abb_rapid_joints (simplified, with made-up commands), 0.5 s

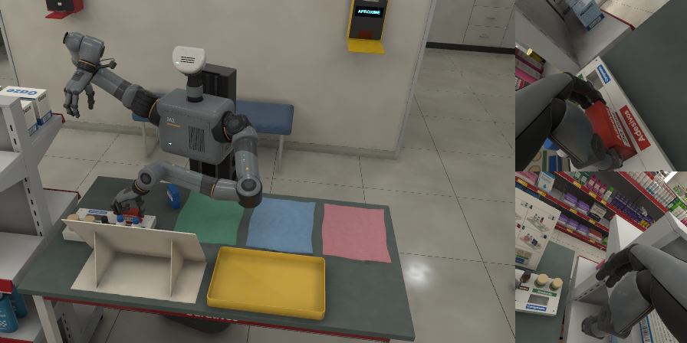R joints 116 117 -67 118 -73 95 -145, 372 -278 444, 1 -1 -100, 100 -8 1, 58, tips 17 10 124, 27 84 124, 6 84 124, -13 40 67. L joints 58 44 -67 125 59 -59 18, 428 -84 79, 0 0 -100, -27 96 0, 67, tips 16 -3 124, 27 -85 124, 6 -86 124, -13 -41 60. Torso joints 592. Base. Camera 1549 848 1200, -78 -29 -55, -38 92 4
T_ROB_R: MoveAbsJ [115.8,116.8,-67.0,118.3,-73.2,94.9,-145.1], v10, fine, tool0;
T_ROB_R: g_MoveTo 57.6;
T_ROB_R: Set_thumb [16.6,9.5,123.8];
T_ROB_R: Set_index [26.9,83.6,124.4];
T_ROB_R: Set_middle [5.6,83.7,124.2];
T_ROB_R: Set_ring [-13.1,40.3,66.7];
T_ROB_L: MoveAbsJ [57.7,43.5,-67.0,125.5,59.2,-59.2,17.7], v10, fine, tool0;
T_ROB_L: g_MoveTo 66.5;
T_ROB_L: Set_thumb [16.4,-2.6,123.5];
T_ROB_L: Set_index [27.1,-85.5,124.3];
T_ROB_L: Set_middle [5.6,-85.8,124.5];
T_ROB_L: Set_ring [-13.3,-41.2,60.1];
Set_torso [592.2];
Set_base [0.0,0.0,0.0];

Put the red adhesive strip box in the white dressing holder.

T_ROB_R: g_MoveTo 57.9;
T_ROB_R: Set_thumb [16.7,9.6,123.8];
T_ROB_R: Set_index [26.6,83.8,124.4];
T_ROB_R: Set_middle [5.6,83.8,124.2];
T_ROB_R: Set_ring [-13.1,40.3,66.8];
T_ROB_L: MoveAbsJ [57.8,43.5,-66.9,125.5,59.3,-59.2,17.7], v10, fine, tool0;
T_ROB_L: g_MoveTo 74.6;
T_ROB_L: Set_thumb [16.3,1.9,123.4];
T_ROB_L: Set_index [27.7,-90.5,124.3];
T_ROB_L: Set_middle [5.6,-91.0,124.5];
T_ROB_L: Set_ring [-13.3,-41.2,60.5];
